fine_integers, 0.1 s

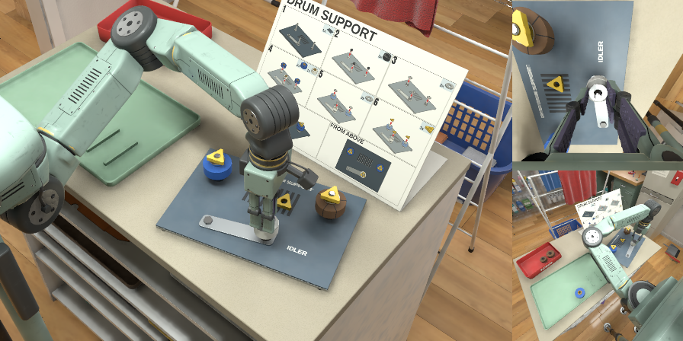R 499 -341 80, 0 0 -100, -96 -27 0, 29. Base. Camera -75 -801 980, 52 44 -73, 65 -76 0
49870,-34141,8049,-25070,18925,21,2920,0,0,0

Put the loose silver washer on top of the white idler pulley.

49870,-34141,8449,-25080,18927,24,6916,-17,-12,0
